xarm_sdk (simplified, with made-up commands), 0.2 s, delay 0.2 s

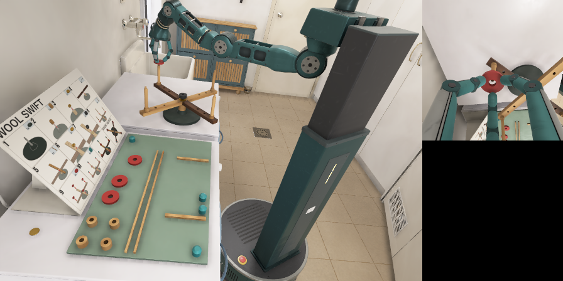R 623 393 220, 3 4 -100, -93 -37 -4, 32, tips 0 -24 152, 22 13 152, -21 12 152. Base. Camera -517 777 621, 68 -44 -58, -47 -87 12
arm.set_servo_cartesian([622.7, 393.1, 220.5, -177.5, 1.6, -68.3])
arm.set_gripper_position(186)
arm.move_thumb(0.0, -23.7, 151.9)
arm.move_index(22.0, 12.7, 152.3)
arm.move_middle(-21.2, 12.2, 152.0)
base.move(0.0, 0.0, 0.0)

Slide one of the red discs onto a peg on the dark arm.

arm.set_servo_cartesian([622.4, 392.9, 194.6, -177.5, 1.5, -68.3])
arm.set_gripper_position(102)
arm.move_thumb(0.0, -17.7, 149.7)
arm.move_index(12.0, 6.7, 148.3)
arm.move_middle(-12.2, 7.2, 148.0)
